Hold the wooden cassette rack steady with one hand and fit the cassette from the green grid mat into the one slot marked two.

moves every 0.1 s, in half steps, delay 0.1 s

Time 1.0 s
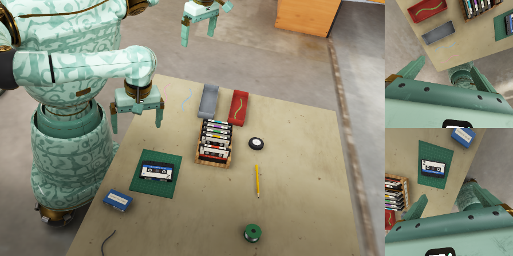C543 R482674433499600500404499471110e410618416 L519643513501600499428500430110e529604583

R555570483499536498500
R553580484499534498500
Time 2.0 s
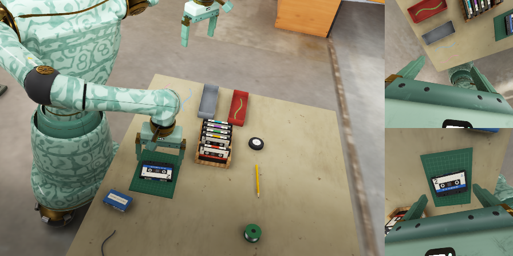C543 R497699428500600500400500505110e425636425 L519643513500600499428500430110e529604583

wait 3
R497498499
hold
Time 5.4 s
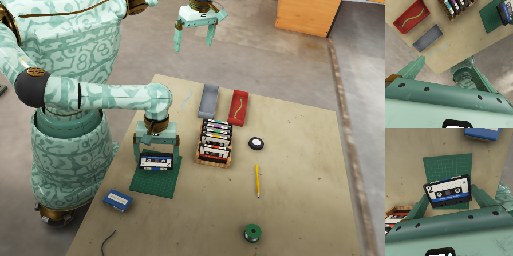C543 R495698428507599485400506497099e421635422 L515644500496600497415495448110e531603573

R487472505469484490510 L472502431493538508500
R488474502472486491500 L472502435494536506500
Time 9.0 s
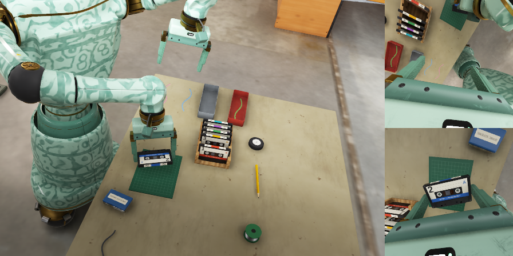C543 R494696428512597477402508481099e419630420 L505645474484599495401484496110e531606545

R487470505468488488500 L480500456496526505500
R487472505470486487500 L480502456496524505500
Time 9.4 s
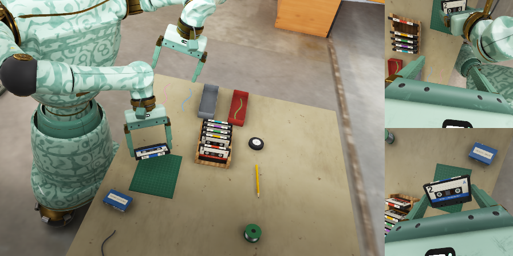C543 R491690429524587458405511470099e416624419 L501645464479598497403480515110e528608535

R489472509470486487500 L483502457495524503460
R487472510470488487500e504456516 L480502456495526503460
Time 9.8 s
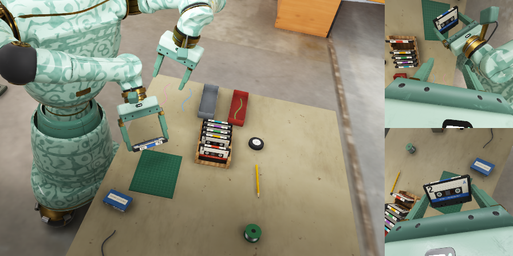C543 R489684430537574443410512458099e416616420 L497646455476597498408478533069e524611524

R489474509471486489500e514444536 L483504457496524505500
R487472510470488487500e516454537 L481504458494526506500
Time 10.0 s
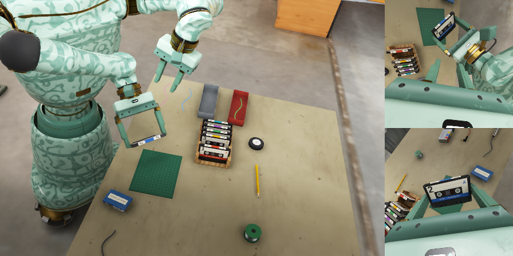C543 R488681431543565437413511451099e417610424 L495646450474596500412476542040e521612519

R485474511468488488500e524452551 L479510459496524505500
R488474511468486488500e533430582 L478514462495524503500
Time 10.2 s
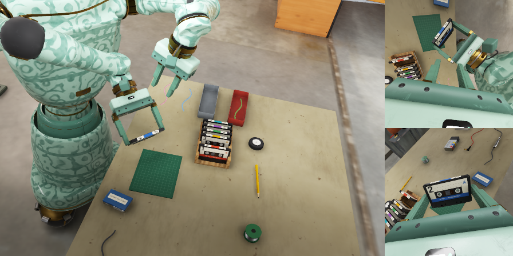C543 R487678432549555433416509446099e418605428 L493647445471596501418475551040e518614514

R486474512470486487500e541422617 L474524466495524503500
R485474511471488489500e542434635 L474534471496524505500
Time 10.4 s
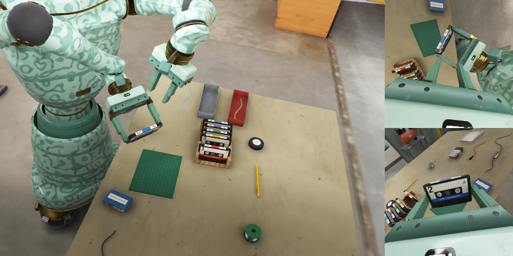C543 R486676433556545430420507441099e422597436 L491648441470595502423474558040e514615509

R488476507474492491500e535454627 L477538476496520505500
R491482505482494492500e527478600 L481532483497516502500
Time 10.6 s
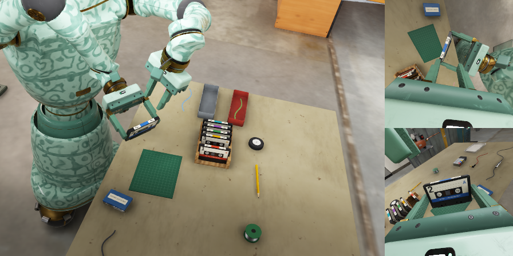C543 R484673435561534429423503436099e426590450 L489652437469595504429474565040e511618505

R494488506488496495500e518490568 L486522492497510499500
R496492505e508494542 L491512496498504501500
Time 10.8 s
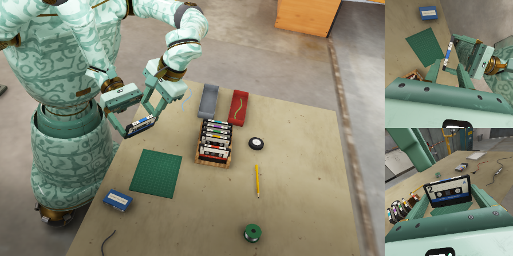C543 R483671435564527428425501434099e429587461 L487656435468595505434474570040e509621503

R498496504497500499500e503498517 L497504499498502501500
hold
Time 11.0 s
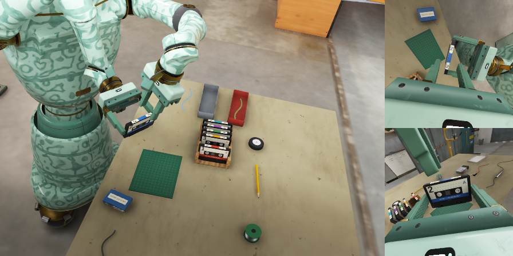C543 R483671436565525428426500433099e430587466 L486657435468595505435474572040e509622502

hold
hold
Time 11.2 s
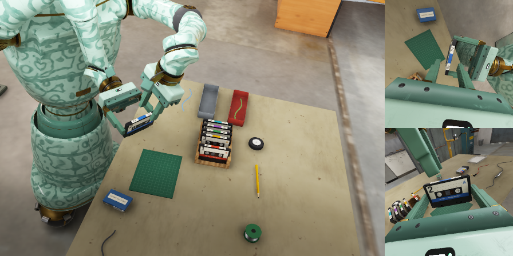C543 R483671436565525428426500433099e430587466 L486657435468594505436474572040e509623502

hold
hold
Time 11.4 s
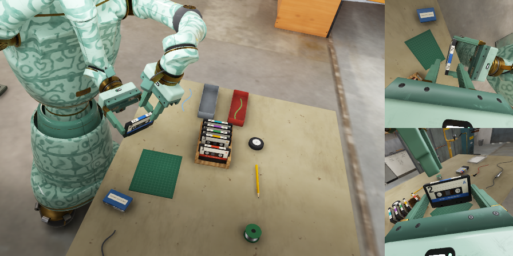C543 R483671436565525428426500433099e430587466 L486657435468595505436474572040e509623502

L488514500
L479530500501500502484
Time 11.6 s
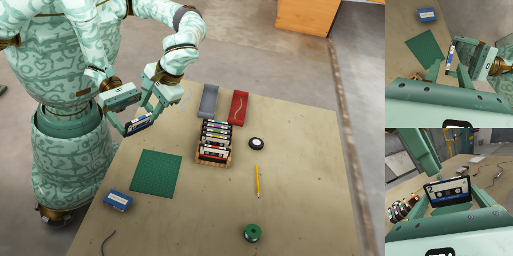C543 R483671436565525428426500433099e430587466 L486657435468595505435474572040e509623502

L478540501
L482538501
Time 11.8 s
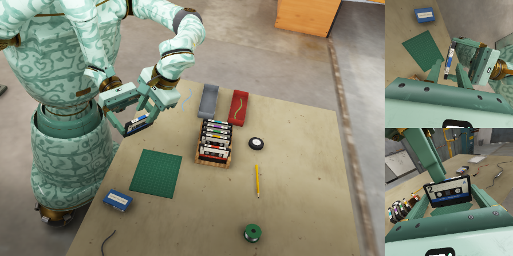C543 R483671436565525428426500433099e430587466 L483662435467594505436473572025e509625502

L488526502
L492512502
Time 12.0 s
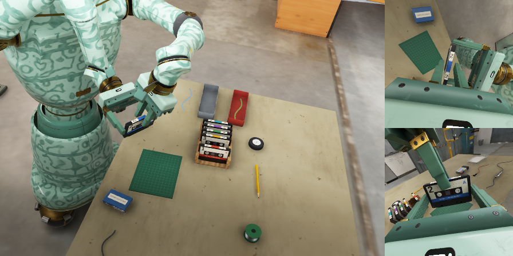C543 R483671436565525428426500433099e430587466 L482666434467594505436473572024e510627502

L497504502
hold
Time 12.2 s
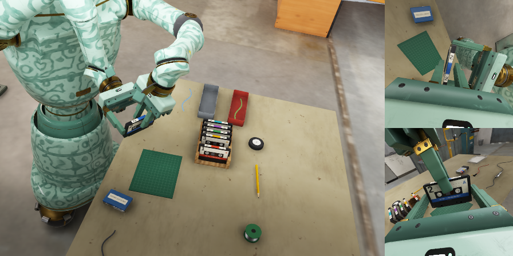C543 R483671436565525428426500433099e430587466 L481666435467594505436473572024e510629502

hold
L500498500500500500476
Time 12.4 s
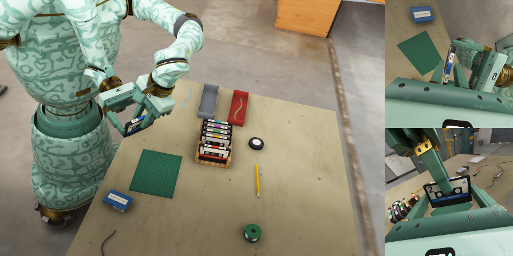C543 R483671436565525428426500433099e430587466 L481667435467594505436473572024e510629502

hold
hold
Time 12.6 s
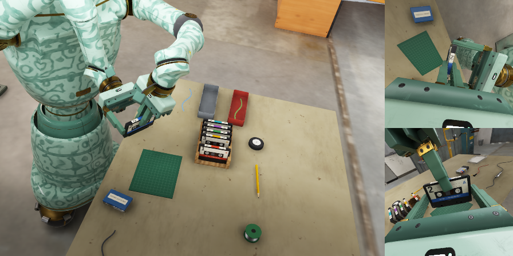C543 R483671436565525428426500433099e430587466 L481667435467594505436473572008e510629502

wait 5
L498498501
hold
hold
R500498500500500500511
hold
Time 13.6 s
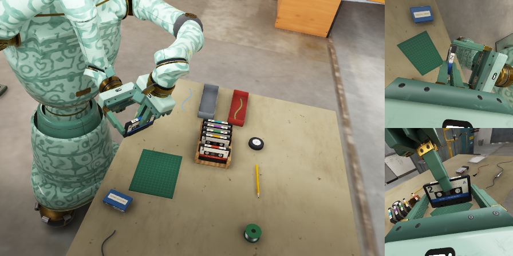C543 R483671436565525428426500433099e430587466 L481667435467594505436473572008e510629502

L499498503
hold
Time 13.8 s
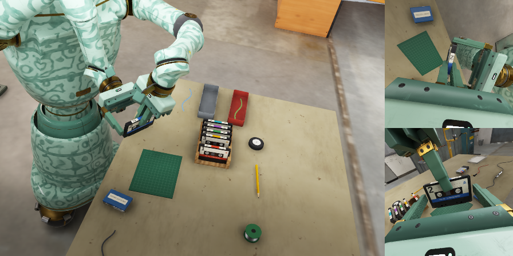C543 R483670436565525428426500433110e430587466 L481667435467594505436473572008e510629502

R491496512 L509502492
R473490529e495492503 L526508476500502500500
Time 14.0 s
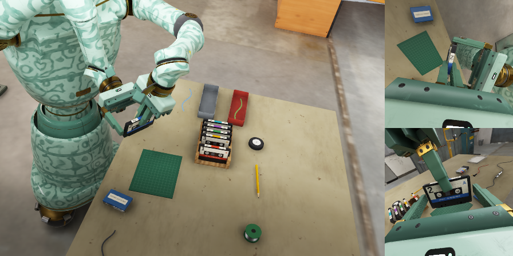C543 R483670436565525428426500433110e430587466 L481666435467594505436473572008e510629502

R471492537507500501500e485490478 L548512480497510499500
R487502530520502503500e475494440 L566514499494522497500
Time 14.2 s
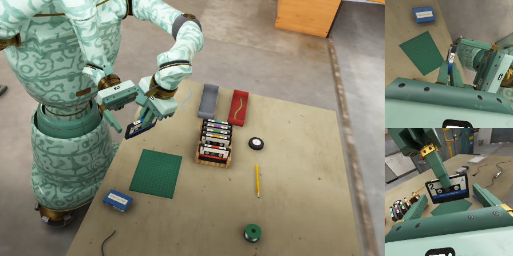C543 R480670438565525428426500433110e429586467 L484667432466594506436473572008e508629500

R510512517531504503500e471504420 L579514517491530496500
R526518501534506504500e472512417 L581512525489532497500
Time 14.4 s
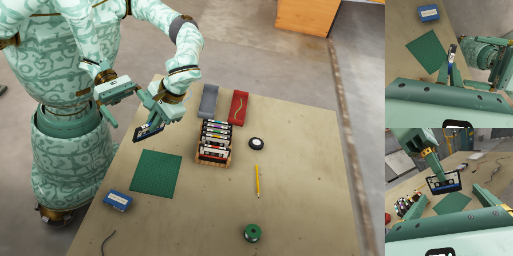C543 R478670442564530429425504434110e427585461 L491669432468594506442475577008e508630500

R533520493536506503460 L577510530489534497500
R535522492537506504460 L575510531489534497500
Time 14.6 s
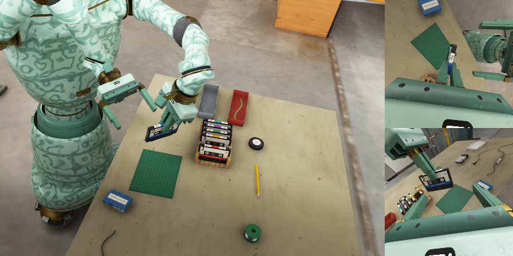C543 R481671442562540432424511436110e424586452 L499670435469595506451479585008e511631502

R535522492537506504460 L577510530490534494500
R534520495536504503461 L577510530490534494500
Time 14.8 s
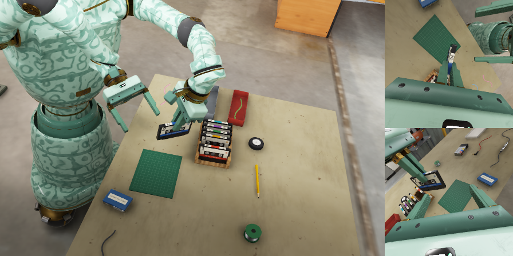C543 R485674441560550437422518440080e422589445 L507671438471596506462483591008e514633505

R533518493538504502500 L577510530491534496500
R533518493538504502500 L577510530489534497500
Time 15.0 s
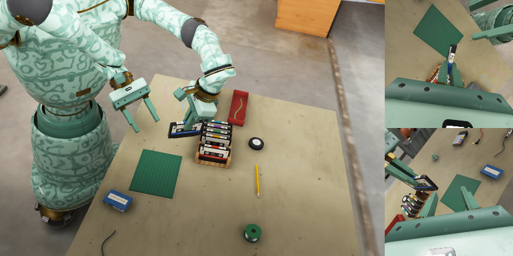C543 R489676440557558443420524445042e419592438 L516673441474596506474487596008e517634508

R535520494536506503500 L577510530489532497500
R536520495536506503500 L575510531489532497500
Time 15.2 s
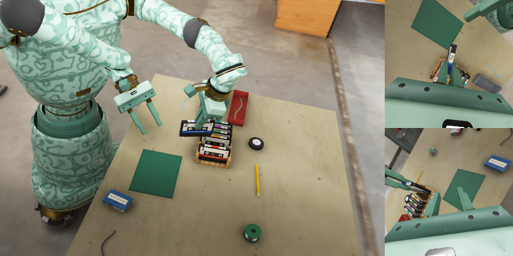C543 R492678439556566450419531450041e417596432 L524674444476597505486491599008e519636510

R535518496536504503500 L565512525491530496500
R532516496536504503500 L544518517494524497500
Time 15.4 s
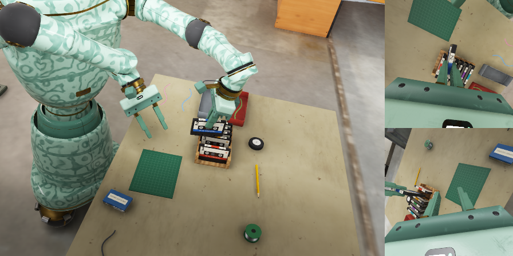C543 R496681439554573458417536457041e416600428 L532675447477597504498495600008e520637512

R533516493536504503500 L524518510496516498500
R534516495536504503500 L509516504496510498500
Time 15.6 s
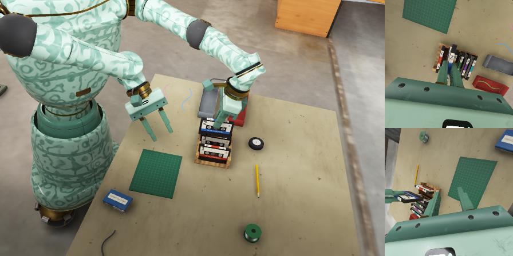C543 R500683438552579467416540463041e416605425 L538677449478598504507498600008e521638512

R535516496536506503500 L501510502
R535516496536506503500 L498504501
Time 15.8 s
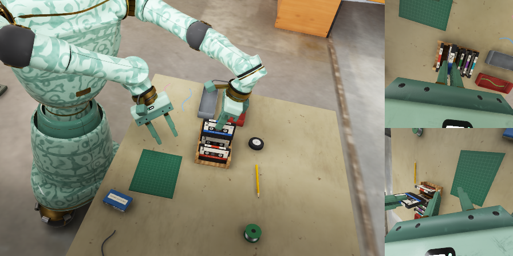C543 R504685437550584477415543471041e415610422 L539679450479598503511499599008e521639513

R535516496536506503500 L498500501500502500500
R534514495536504503500
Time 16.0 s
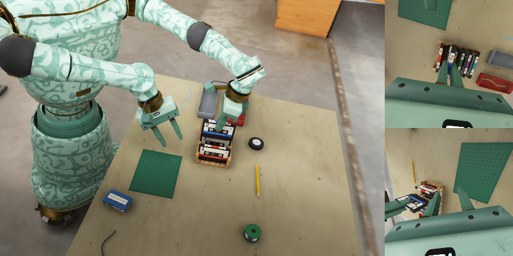C543 R508687437548587487413545479041e416615421 L539680450480598503512500599008e522640513

R535514496536504503500
R535514496536506503500
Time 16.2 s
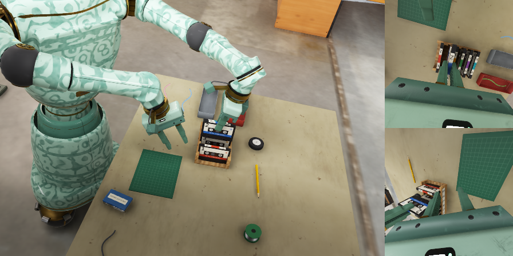C543 R511688436547588498412546486041e417621420 L539680450480598503513500599008e521640513

R536514495536506503500
R536516495534506504500
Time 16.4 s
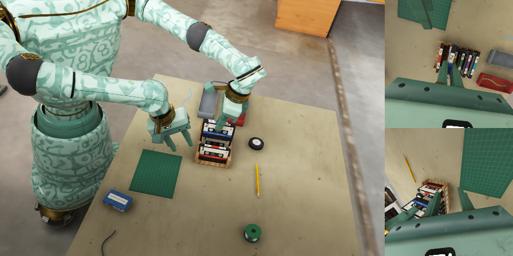C543 R515690436545589509411546494041e420626421 L539680450480598503513499599008e521640513

R531520503531504501500
R527524510525504500500
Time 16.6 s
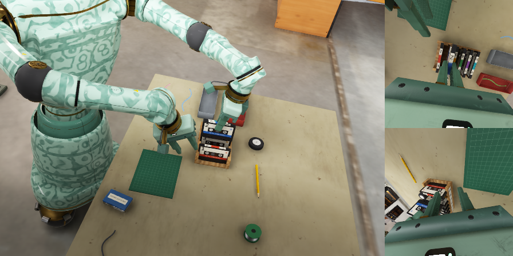C543 R519692435544588520410544502041e423632423 L539680450480598503513499599008e521640513

R518524511516504500500
R511518507510502501500
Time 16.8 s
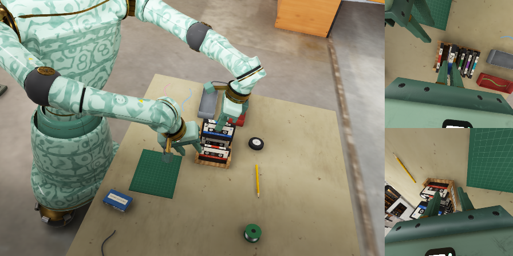C543 R522695436544585528410543508041e426637426 L539680450480598503513499599008e521640513

R506508506504502500500
R502502503
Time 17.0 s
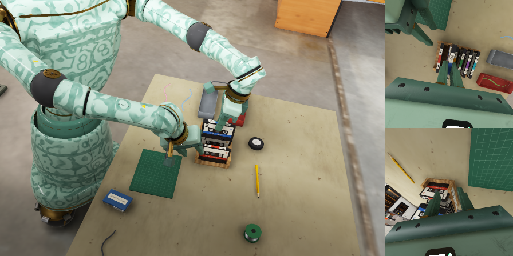C543 R523697437543585531410542511041e428640428 L539680450480598503513499599008e521640513

hold
R500498500500500500500
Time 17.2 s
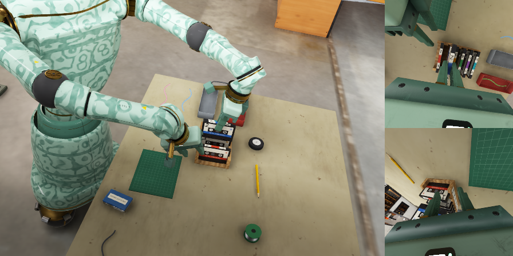C543 R524698437544584532410542511041e428640428 L539680450480598503513499599008e521640513

hold
hold
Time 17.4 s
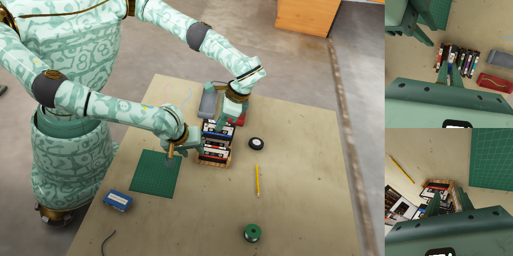C543 R524698437544584532410542511041e428640428 L539680450480598503513499599008e521640513

hold
R502512508502500499494 L502502499498500501504
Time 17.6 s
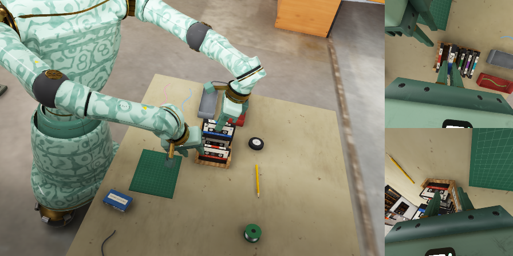C543 R524698437544584532410542511041e428640429 L539680450480598503513499599008e521640513

R509524516 L502506496
R513528518500500500494 L501514497498498501500
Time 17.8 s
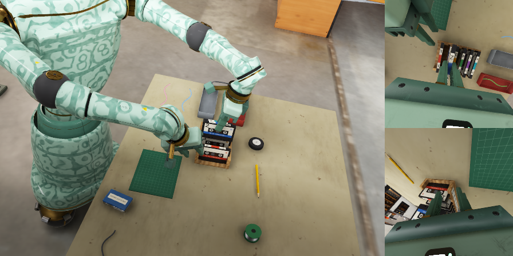C543 R524699438544584532410542512035e428641429 L539680450479598503513500599008e521640513

R513526515 L500520500
R508518509 L501524502
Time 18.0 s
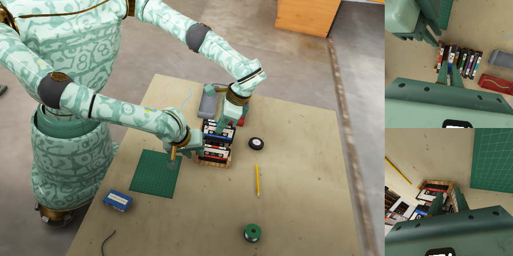C543 R526702440544584532410542512029e430643431 L539682449479598502512501599008e521641513

R505510504500500500494 L500526500
L498520501
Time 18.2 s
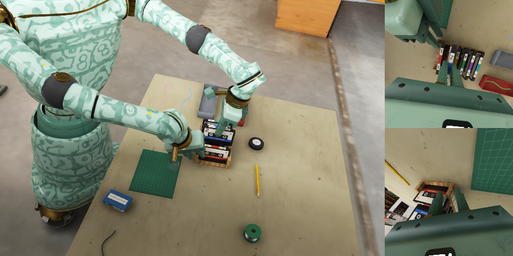C543 R526704441544584532410542511023e432645433 L540685449479598502512501599008e521642513

R499498503500500500494 L498512501
R499498503
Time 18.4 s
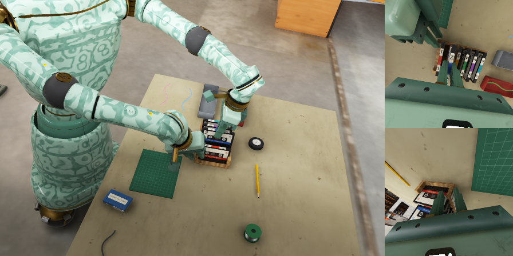C543 R527705441544584532410542512017e432645434 L540687449479598502512501599008e521644513

R498498501500500500494 L498500501
hold
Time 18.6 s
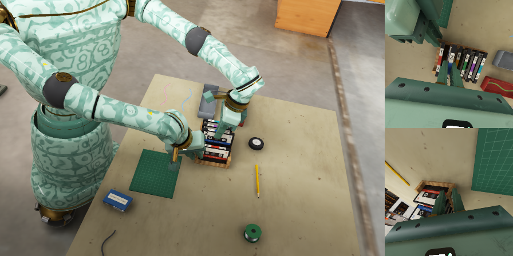C543 R527705441544584532410542512015e432645434 L540688449479598502512501599008e521644513

R498498501500500500495
hold
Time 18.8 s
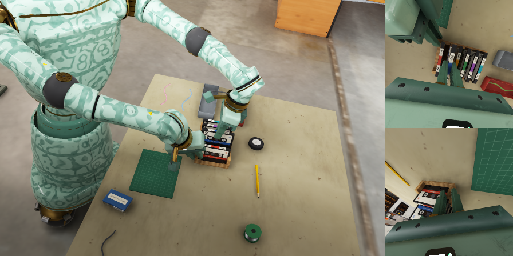C543 R527705441543584532410542512014e432645434 L540688449479598502512501599008e521644513

R501500502499500498495
hold
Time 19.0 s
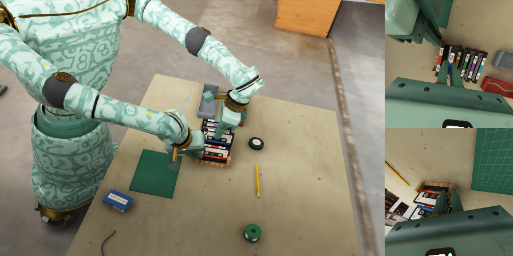C543 R526704441543584532410542512014e432645434 L540688449479598502512501599008e521644513

hold
hold
L498500501499500498500
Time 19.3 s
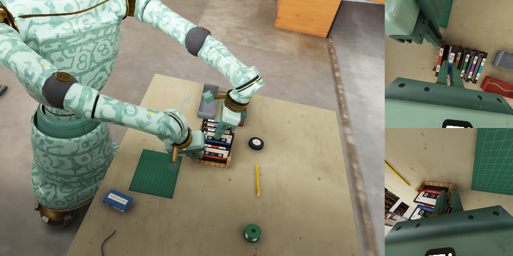C543 R527704441544584532410542512014e432645434 L539688449479598502512501599008e521644513

L497502499
L498504501499502498500
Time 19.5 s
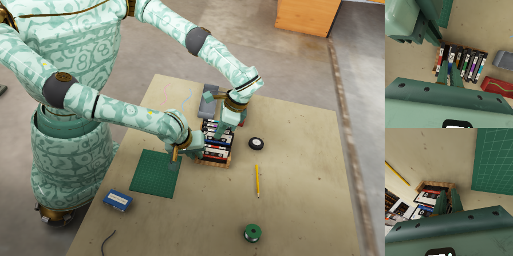C543 R527704441544584532410542512014e432645434 L539688449480598502512501599008e521645514

L498506501
L498508501
